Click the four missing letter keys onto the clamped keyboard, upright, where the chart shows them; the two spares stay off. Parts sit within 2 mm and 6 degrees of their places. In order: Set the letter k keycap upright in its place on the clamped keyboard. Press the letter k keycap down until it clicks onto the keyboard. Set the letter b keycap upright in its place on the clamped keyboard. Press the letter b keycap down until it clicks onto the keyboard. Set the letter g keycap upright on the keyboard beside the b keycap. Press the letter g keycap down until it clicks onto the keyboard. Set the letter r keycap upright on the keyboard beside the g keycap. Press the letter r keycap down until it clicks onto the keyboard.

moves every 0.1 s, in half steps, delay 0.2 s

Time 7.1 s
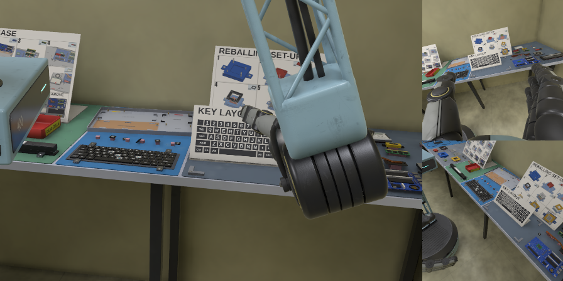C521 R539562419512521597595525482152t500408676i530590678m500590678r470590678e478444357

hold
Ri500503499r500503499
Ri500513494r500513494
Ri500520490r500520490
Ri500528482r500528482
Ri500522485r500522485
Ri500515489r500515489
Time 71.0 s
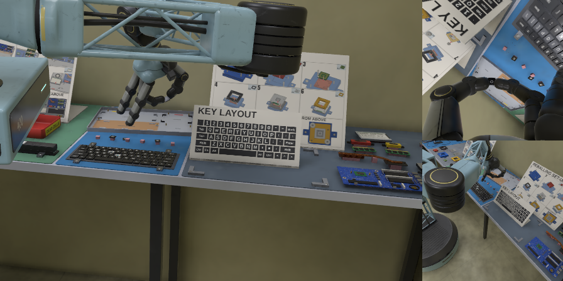C521 R472591567523585547424546454009t500481658i530626656m500513660r470626655e526526442

R433524449468460481500e490446543
R442546452459464484500e481454565
R450562454452466486500e477462577
R457568457451468488500e474478580
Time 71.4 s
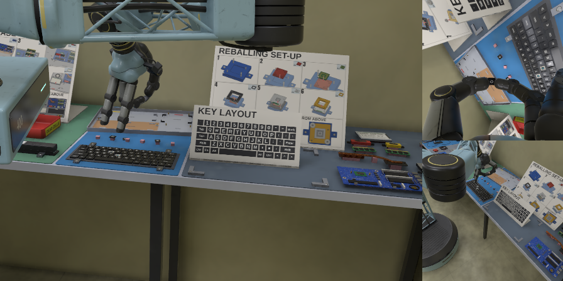C521 R458594556523589539450545426009t500481658i530626656m500513660r470626655e524515449

R461570460451470490500e470490585
R462568460452470493500e469500582
R465562465455472496500e473510571
R472554470463478498500
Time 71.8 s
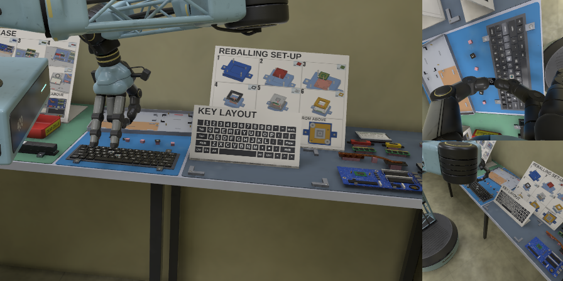C521 R449609547524596513473519406009t500481658i530626656m500513660r470626655e518512466

R478542476470484501500
R483530482477488501500
R491516489487492500500
R497506497
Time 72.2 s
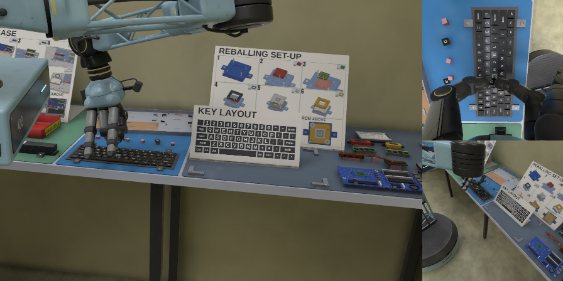C521 R444618541524597494487497401009t500481658i530626656m500513660r470626655e514515476

hold
hold
R500502500
R503506499
R503510499497500501500
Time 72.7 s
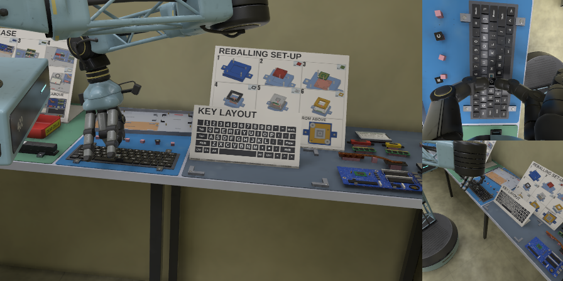C521 R443619541524597493488495401009t500481658i530626656m500513660r470626655e513515477

R503512499
R503510499
R503510499
R502510501
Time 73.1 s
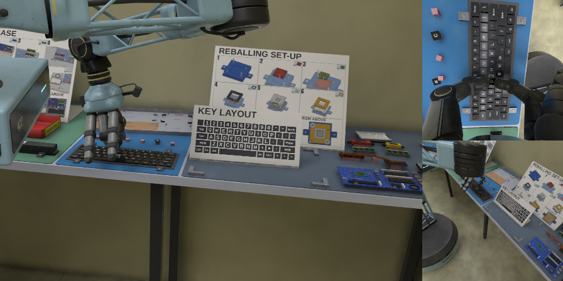C521 R444621540524597492488494401009t500481658i530626656m500513660r470626655e513517477

R502512501
R500510500
R501508498
R500506500
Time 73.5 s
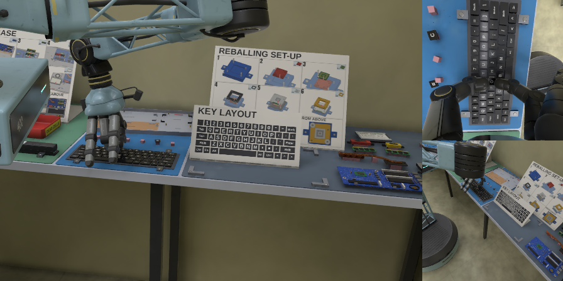C521 R444623540524597492488494401009t500481658i530626656m500513660r470626655e513518477

R500506500
R500506500
hold
hold
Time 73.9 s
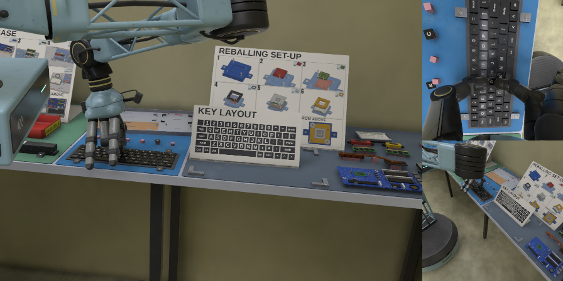C521 R444625540524597492488494401009t500481658i530626656m500513660r470626655e513519478

Ri500501499
hold
hold
Ri500501499
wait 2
Rt500501499m500499499
Rt500499500i500501500m500501500
hold
Rm500501500
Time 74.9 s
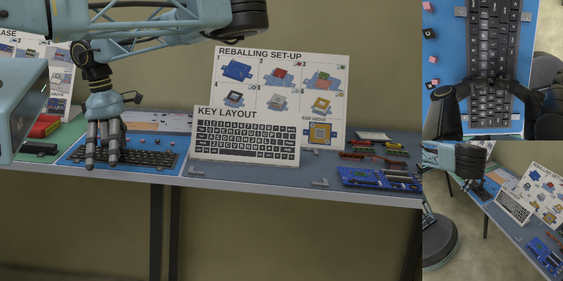C521 R444625540524597492488494401009t500481657i530627655m500513660r470626655e513519478

Rt500498500m500502500
Rt500497500m500502500
Rt500496500m500503500
Rt500496500m500502500
hold
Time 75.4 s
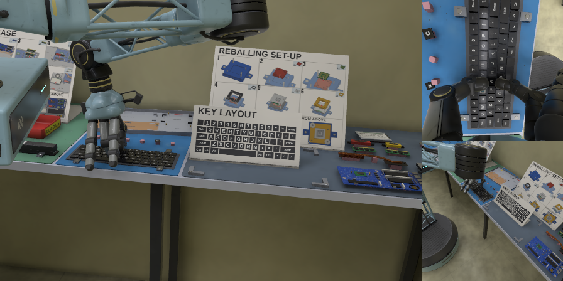C521 R444625540524597492488494401013t500480657i530627655m500516660r470626655e513519478

Rt500498501
R500496500
R500492500t500500501
R500492494501502509500t500501500i500499501m500502500
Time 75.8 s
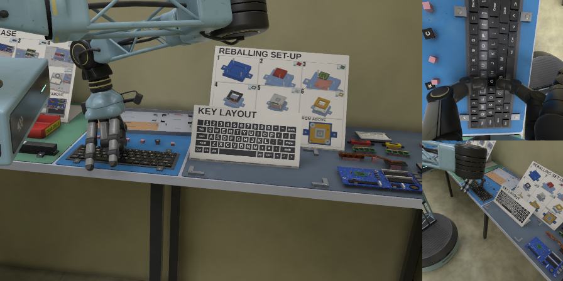C521 R444625540524597492488494401017t500477657i530627655m500517660r470626655e513519478

R501494484503502522500t500503500r500499501
R504498476505500531500i500498502m500501500
R504500476504500533500
R501506484502500526500r500499501
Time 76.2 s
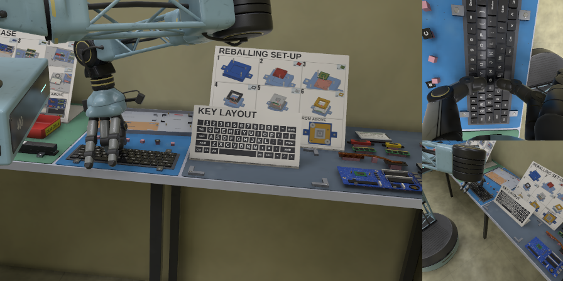C521 R444624538514599493488495401018t500478658i530626656m500519661r470626656e518521467

R502510492
R501512498
R498510499
R499510497t500500501e501514498
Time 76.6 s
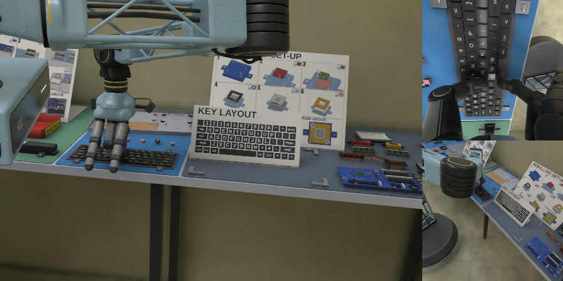C521 R444625536500600495489495401016t500479657i530625657m500519661r470625657e521525458

R499510497
R501512498t500499502
R501512498500500500500
Rt500499503
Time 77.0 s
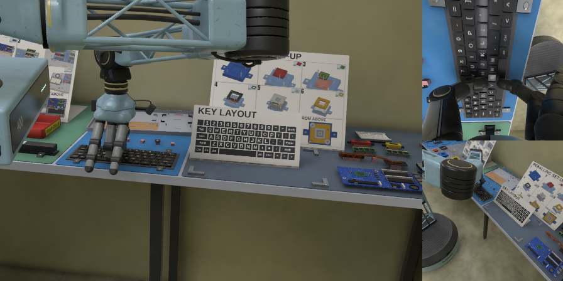C521 R444626536499600495489495401015t500480656i530625657m500518660r470625657e521526458

hold
R499504497
R499492497t500499504
R499472497
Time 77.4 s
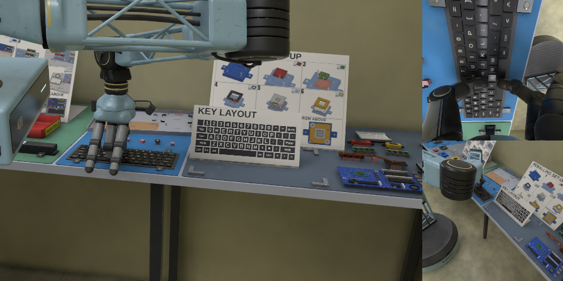C521 R444626536499600496489496401015t500480656i530625657m500518660r470625657e522526457

R500450500
R500454500t500500499e501474496
R500478500t500500498
hold
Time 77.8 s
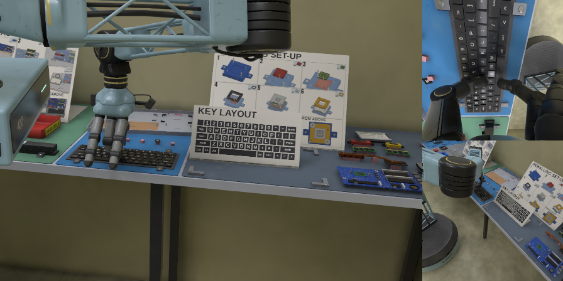C521 R444618536500600495489495401016t500479660i530625657m500518660r470625657e522520457

Rt500500499
hold
R502494501503494499500t500497500m500504500
R503486503509484497500t500493500m500507500
R503478503516474495500t500490500m500510500
